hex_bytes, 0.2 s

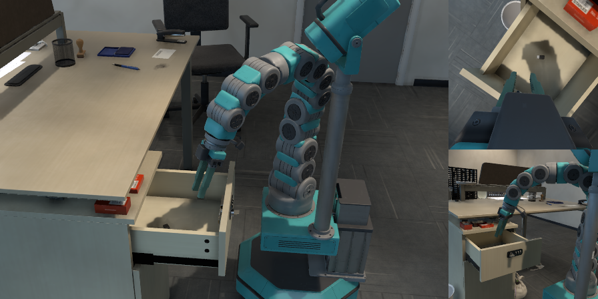R -60 771 1129, -31 94 -16, -44 0 90, 29. Camera 1450, 1 49 87, 100 -2 0

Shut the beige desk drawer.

6EE6CF76A7E774B824A24
